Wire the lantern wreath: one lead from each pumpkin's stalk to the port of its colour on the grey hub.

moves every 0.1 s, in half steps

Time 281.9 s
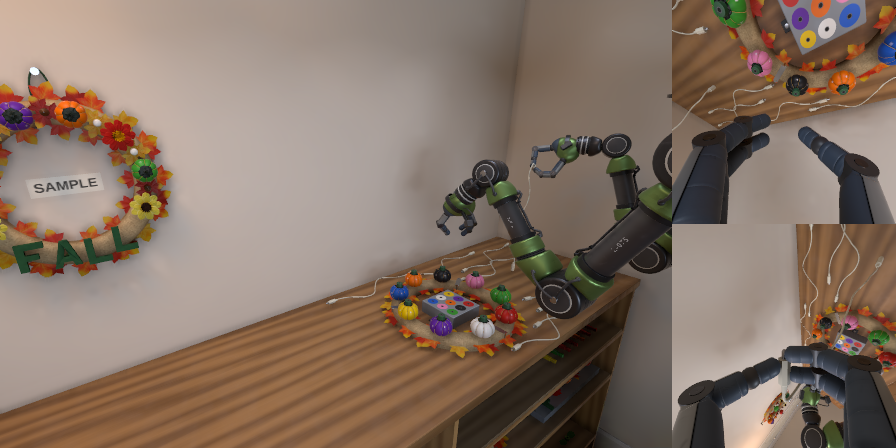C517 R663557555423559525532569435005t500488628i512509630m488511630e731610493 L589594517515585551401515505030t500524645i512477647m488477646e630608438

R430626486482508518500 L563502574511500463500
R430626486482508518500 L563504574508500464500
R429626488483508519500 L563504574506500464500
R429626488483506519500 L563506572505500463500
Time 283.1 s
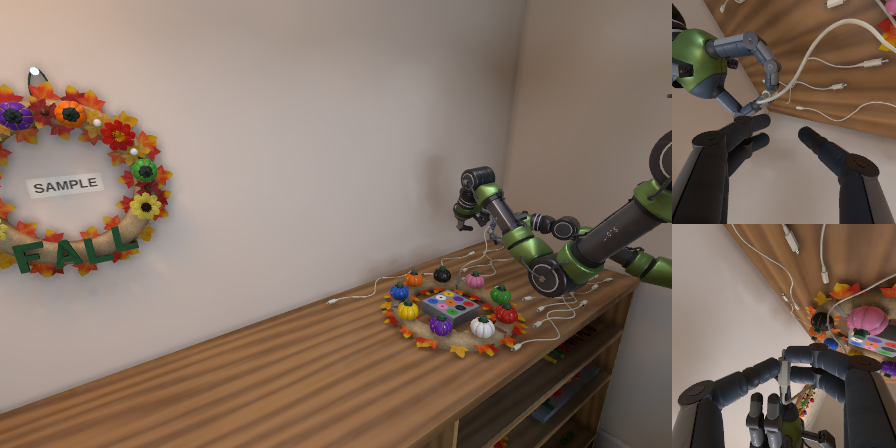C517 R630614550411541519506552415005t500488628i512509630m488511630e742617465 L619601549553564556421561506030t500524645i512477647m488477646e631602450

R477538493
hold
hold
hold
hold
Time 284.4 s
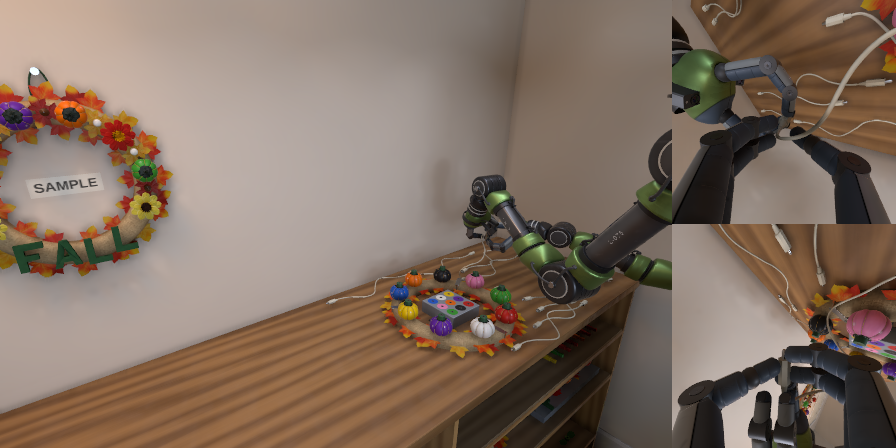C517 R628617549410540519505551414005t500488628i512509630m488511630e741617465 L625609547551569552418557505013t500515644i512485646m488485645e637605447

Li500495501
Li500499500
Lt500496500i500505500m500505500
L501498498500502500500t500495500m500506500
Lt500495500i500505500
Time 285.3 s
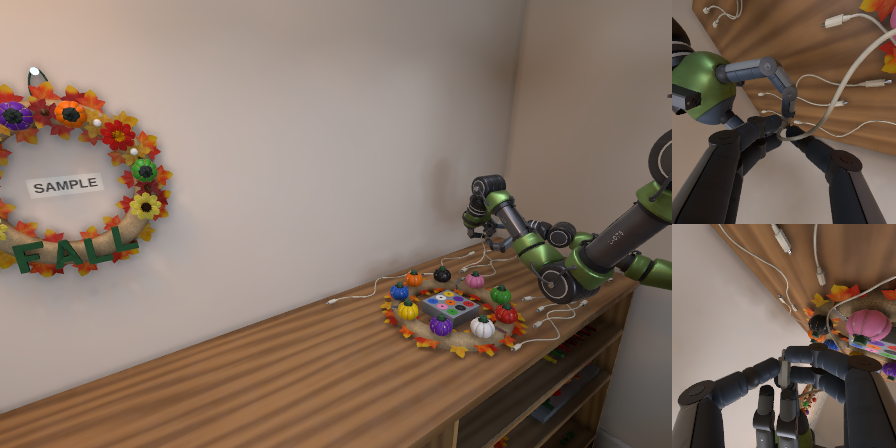C517 R628617549410540519505551414005t500488628i512509630m488511630e741617465 L625609546551569551418557505002t500510646i512489648m488492647e636605447

Lt500495500i500500499
Lt500498498i500505498m500503498
Lt500491495i500511496m500507496
Lt500485491i500517493m500513493
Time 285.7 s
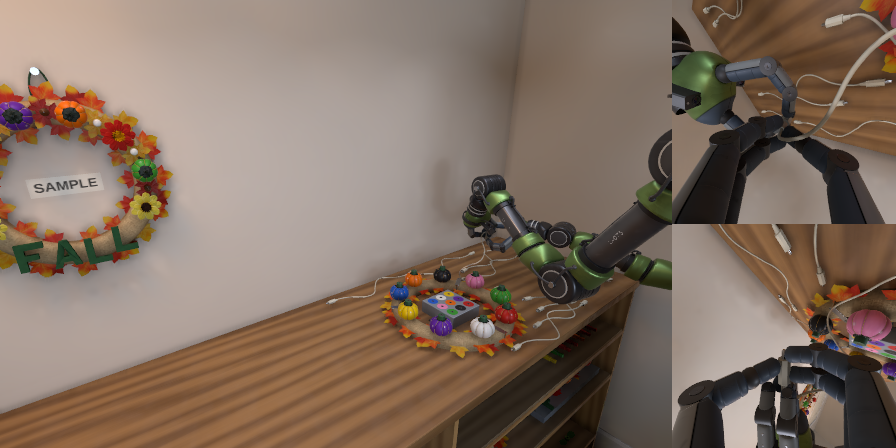C517 R628617549410540519505551414005t500488628i512509630m488511630e741617465 L625609546551569551418557505000t500506644i512491647m488497645e636605447

Lt500489495i500512495m500508496
Lt500491496i500511496m500506498
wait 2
Lm500505497
L501498498501500498500
hold
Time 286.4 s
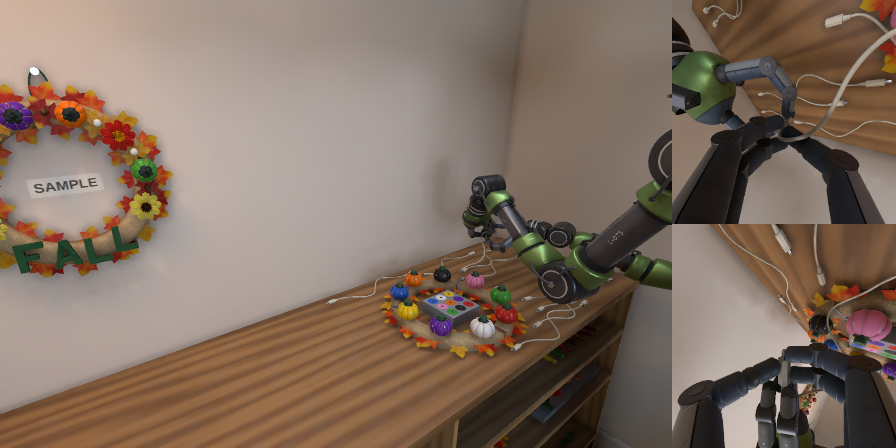C517 R628617549410540519505551414005t500488628i512509630m488511630e741617465 L625609546551569551418557505000t500506644i512491647m488499645e636605447

hold
hold
L501500498
L501500498499500502500
hold
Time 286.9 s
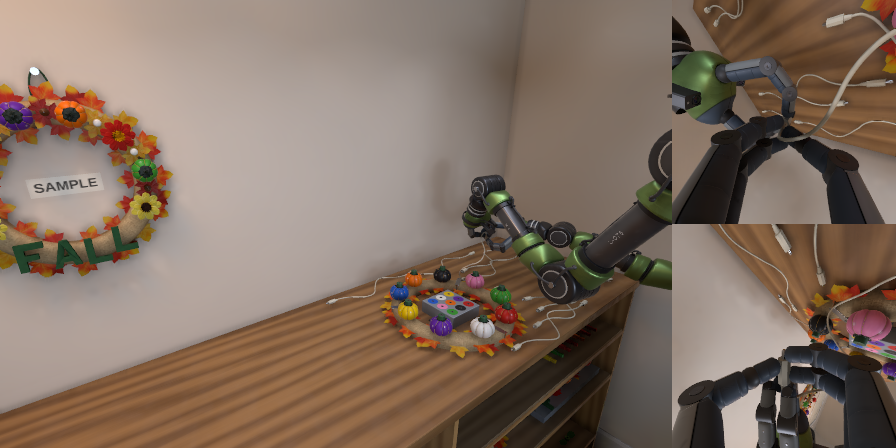C517 R628617549410540519505551414005t500488628i512509629m488511630e741617465 L625609546551569551418557505000t500506644i512491647m488499645e636605447

hold
hold
Rt500506497i500497499m500493496
Rt500502499i500499500m500498499
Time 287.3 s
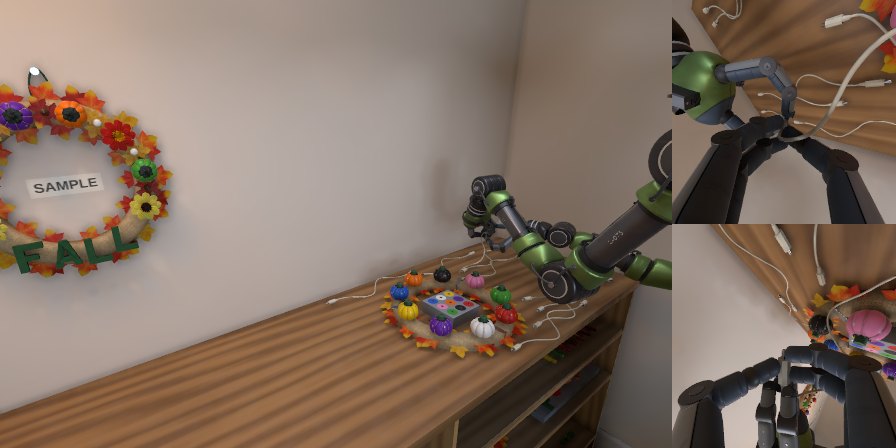C517 R628617549410540519505551414005t500488628i512509630m488511630e741617465 L625609546551569551418557505000t500506644i512491647m488499645e636605447

Rt500499500i500501500m500501500 Lt500490495i500512495m500506497
Rt500498500i500502500m500502500
Rt500497500i500504500m500503500
Rt500496499i500505500m500504499
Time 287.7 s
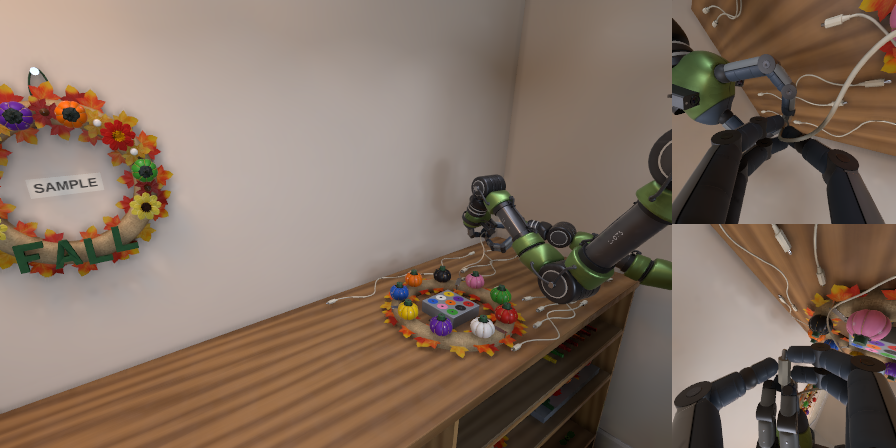C517 R628617549410540519505551414010t500486629i512511630m488514630e741617465 L625609546551569551418557505000t500506644i512492647m488499645e636605447

Rt500494500i500508500m500505500
Ri500506501
Rt500497501
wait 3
R506498496
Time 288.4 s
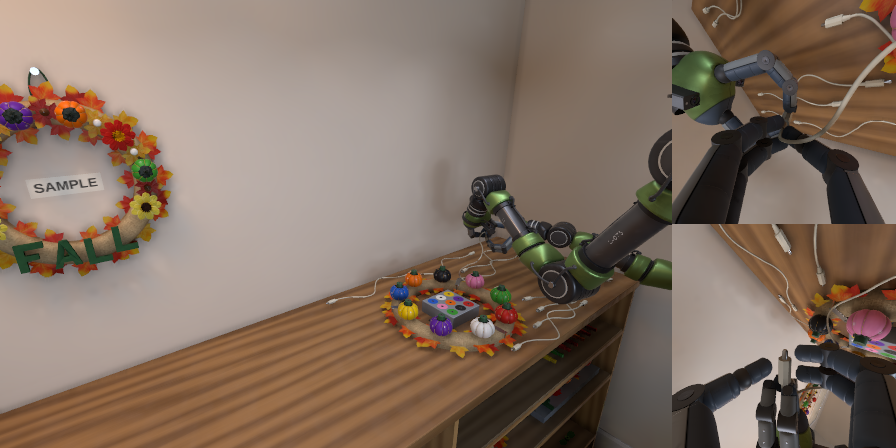C517 R628617549410540519505551414022t500480629i512519630m488518630e741617465 L625609546551569551418557505000t500506644i512492647m488499645e636605447

R533498494
R561498489499500497500 L498498495
R565502484495502485500 L481492479498500506500
R552506480493504471500 L458488461493498512500
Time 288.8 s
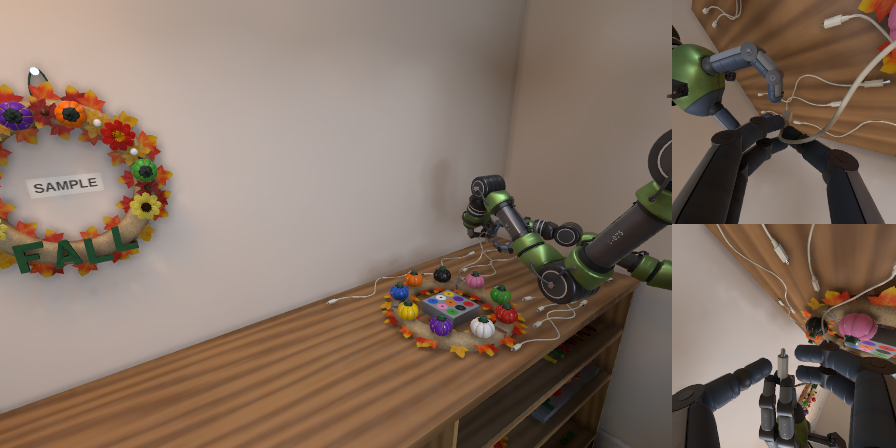C517 R635617548411542519506550414022t500480629i512519630m488518630e745618461 L625609546551569551418557505000t500506644i512492647m488499645e636605447

R531510483488506460500 L434488445488498519500
R515512485486508455500 L421492435484498524500
R507512488485508453500 L411498428480498526500
R503514488486508451500 L406502424478498528500
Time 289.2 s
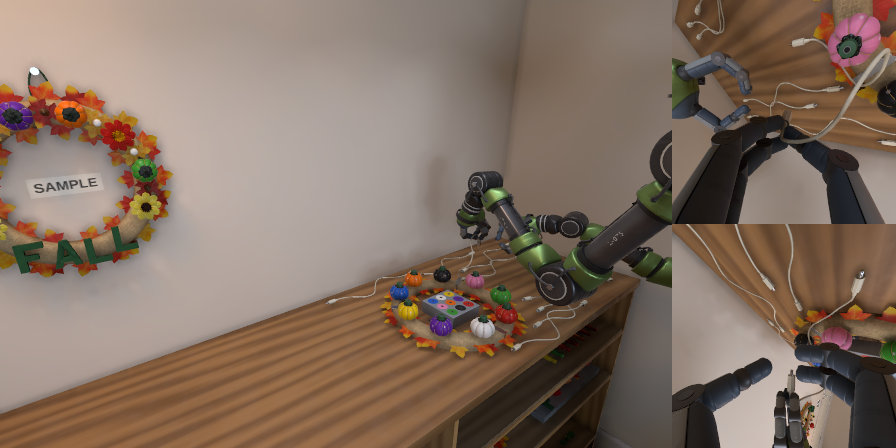C517 R639620546423562518513543410022t500480629i512519630m488518630e743618463 L613608536542578546412547500000t500506644i512492647m488499645e634605446

R498516488486508451500 L404506423474498526500t500488494i500513494m500507496
R496516488486508451500 L405508421473498523500t500489495i500512495m500506497
R494518489486510451500 L403512421471498523500t500488494i500513494m500507496
R491520490486508451500 L403516421472498521500t500489495i500512495m500506497
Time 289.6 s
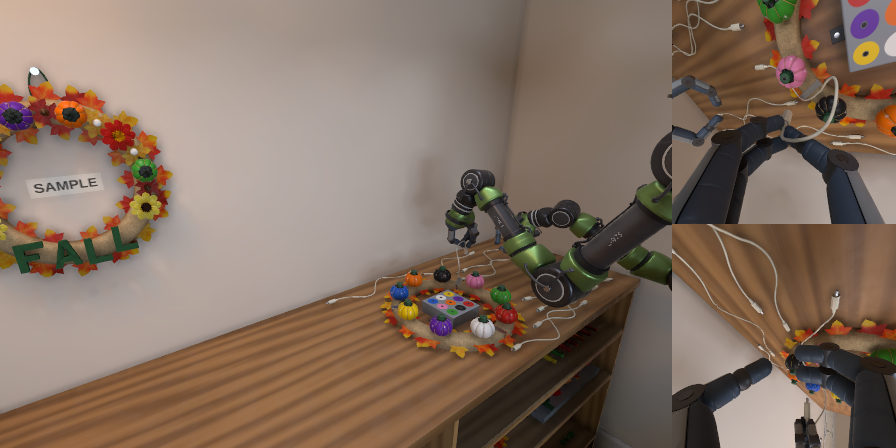C517 R639623544443581516519531407022t500480629i512519630m488518630e736617469 L598609524530589535406535493000t500506644i512492647m488499644e630605444

R489524489486508451500 L402522423473498519500
R489524489486508451500 L402528423473498517500t500491496i500511496m500505498
R488526488486508451500 L406534424475498513500
R487530490486508451500 L409540427478498510500
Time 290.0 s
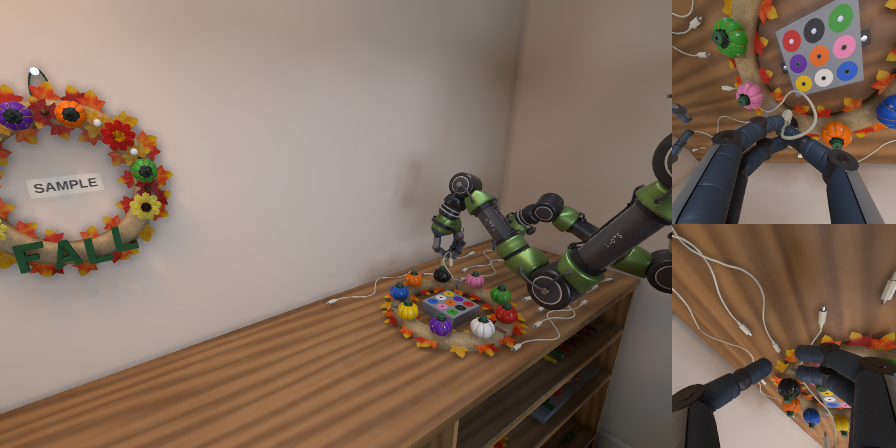C517 R637627543467594511522519404022t500480629i512519630m488518630e725614475 L582614512522595521404525488000t500506644i512492647m488499645e626605442

R485534489487508453500 L417550433484500508500
R485542489488508456500 L428558440490500504500
R487554490489506463500 L444566453494500504500
R490562492492504473500 L462568467
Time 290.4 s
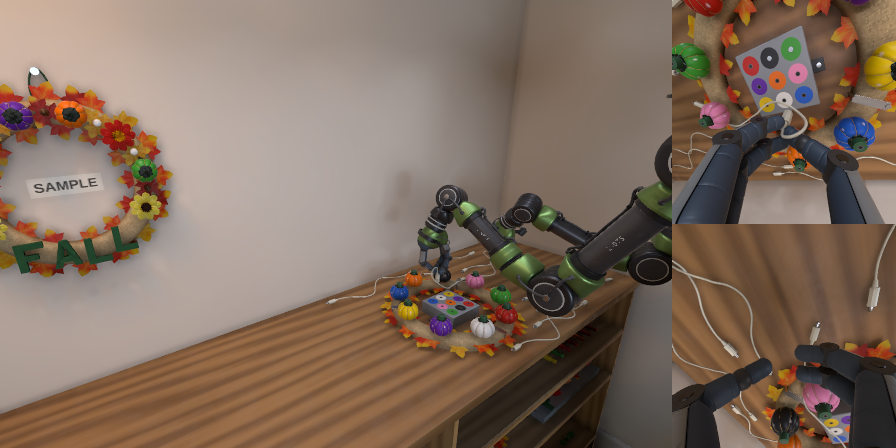C517 R635634541491599505521507402022t500480629i512519630m488518630e714609479 L570622502519597514403521486000t500506644i512492647m488499645e624606438

R496550494496502483500 L480552481
L491528490
hold
hold
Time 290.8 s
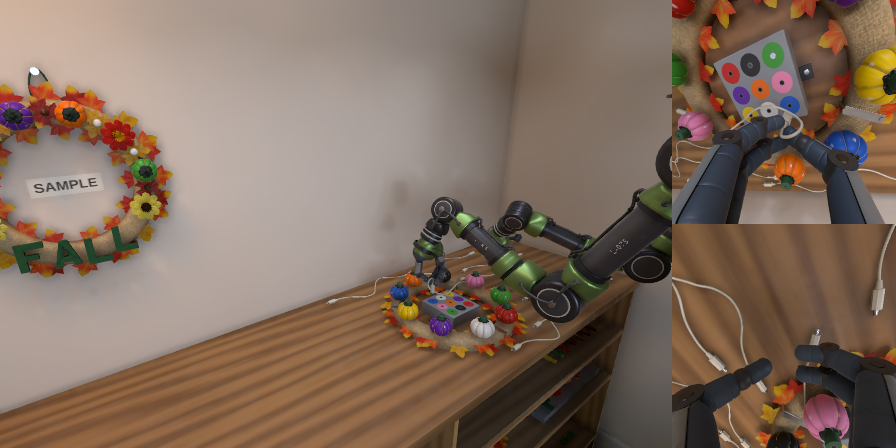C517 R635640541499600504520504402022t500480629i512519630m488518630e712608480 L567629500518597514403520486000t500506644i512492647m488499645e625607435

L503500499
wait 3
R502500501
L504496500
hold
hold
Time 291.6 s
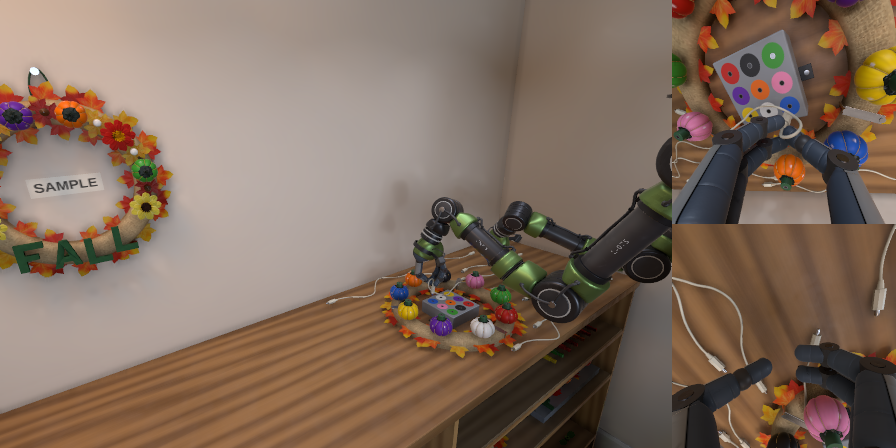C517 R635641541499600504520504402022t500480629i512519630m488518630e711608480 L567629500518597514403520486000t500506644i512492647m488499645e625607435

hold
R507490479 L506510500499500502500
R511480457 L508522501500500504500
R515472439 L508530501
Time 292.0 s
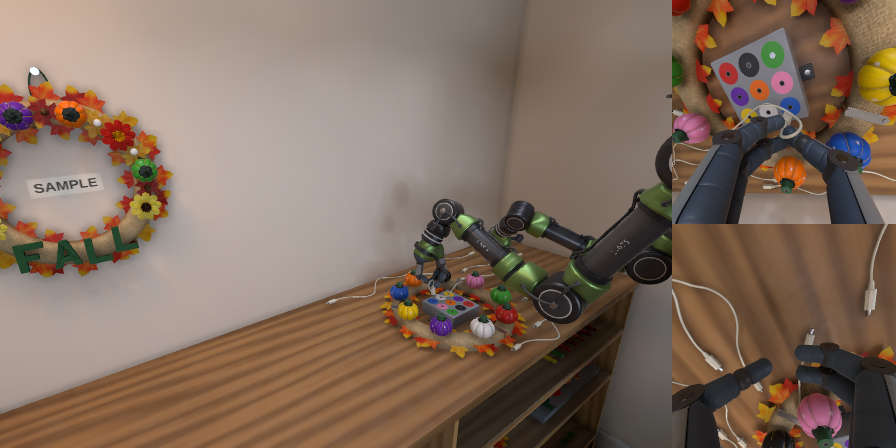C517 R635639537499600504520504402022t500480629i512519630m488518630e712609479 L567631500517598514403519486000t500506644i512492647m488499645e626608434

R516472435 L506526500
R512478451 L504524500
R510488472 L503520499
R505494489498500499500 L503514499
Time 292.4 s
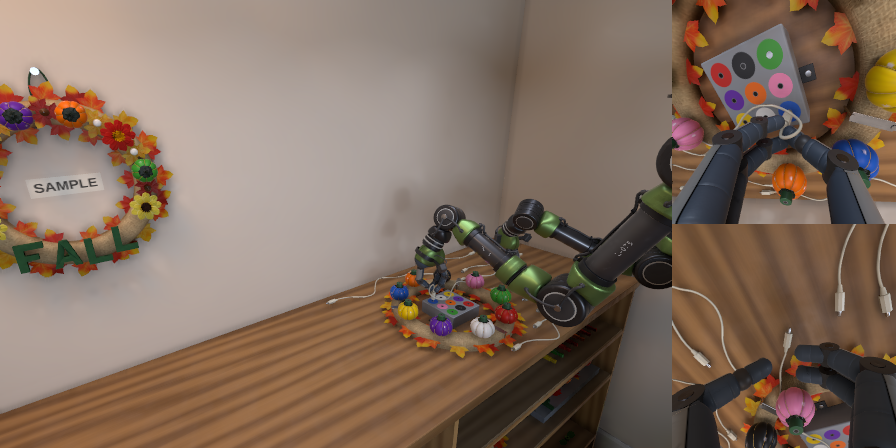C517 R637636530498600504520504402022t500480629i512519630m488518630e715611475 L568635500516598514403518486000t500506644i512492647m488499645e627609433

hold
Lt500488494i500513494m500507496
Lt500485492i500515493m500509495
Lt500483490i500517491m500511494
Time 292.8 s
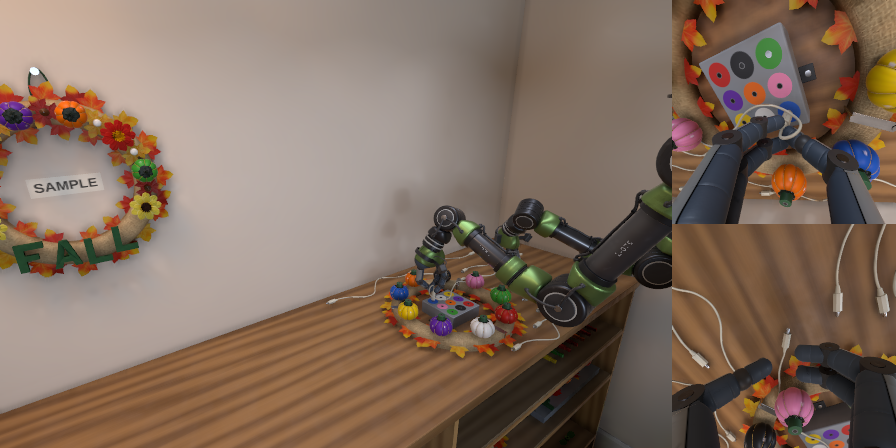C517 R637636530499600503520503402022t500480629i512519630m488518630e714611475 L568635500516598514403518486000t500506644i512492647m488500644e627609433

L503502499t500481488i500519490m500513493
R501506498500502500500 L503504499t500477486i500522488m500515491
R499540497500506500500 L503510499
R497578497500510500500 L501518498m500514492
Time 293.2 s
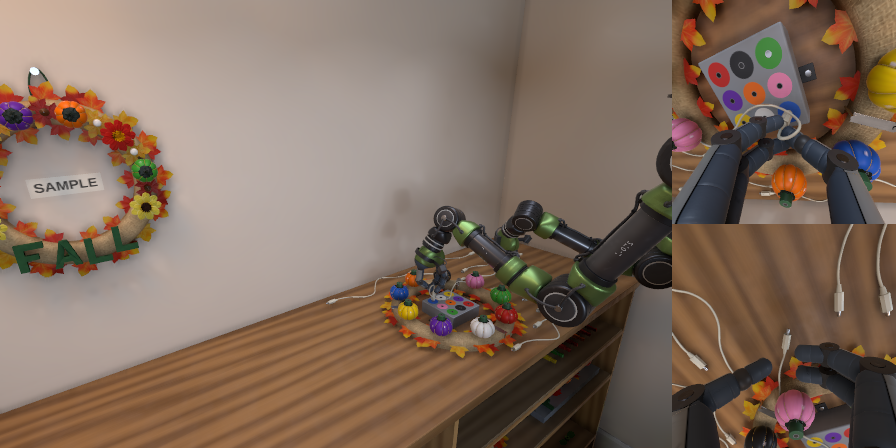C517 R637639530499600503519503402022t500480629i512519630m488518630e715611475 L568636500516598514403518486000t500505643i512491647m488501643e627609433

R497604497 L501526498
R497610497500506500500 L501532498
R499590497 L503528499
R499564497
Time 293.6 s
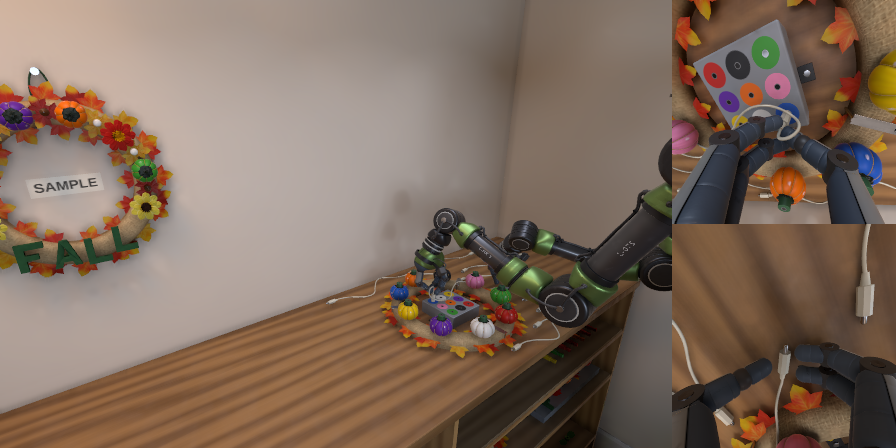C517 R637655529499600503515503401022t500480629i512519630m488518630e717611474 L568637500516598514403518486000t500504643i512490646m488501644e627609432

R498536499 L503516497
L503504499
R500506500 L504494500501500498500
L504490500
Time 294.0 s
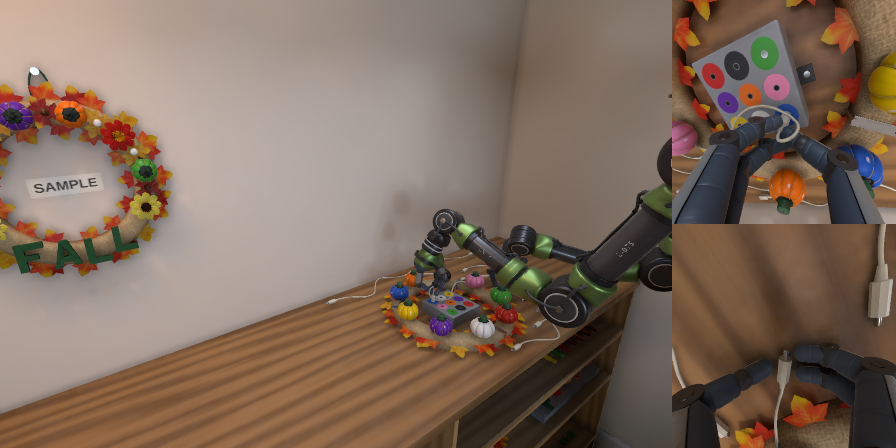C517 R636657530499600503515503401021t500481628i512519630m488518630e717612473 L568638500517598514403519486000t500504643i512490647m488501644e627609432

Rm500501501 L504490500
Rt500499502
Ri500501501 Lt500481489i500522490m500512494
Rt500498502 Lt500479487i500523488m500513492
